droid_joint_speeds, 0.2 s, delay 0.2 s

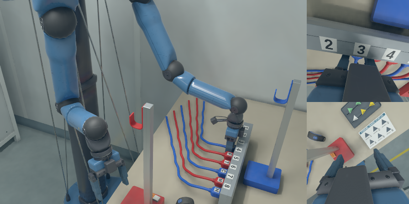R joints 24 -14 127 3 -94 -9, 385 -341 191, 33 -9 -94, -26 -97 0, 94. L joints 2 23 62 0 -85 10, 569 231 63, -1 0 -100, 21 -98 0, 46. Torso joints 806. Base. Camera 931 -881 1051, -48 68 -56, 81 58 1

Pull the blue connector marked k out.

[0.00, 0.00, 0.00, 0.00, 0.00, 0.00, 0.00, 0.00, 0.02, -0.04, 0.00, 0.02, 0.00, 0.94, 0.000, 0.000, 0.000, 0.00]
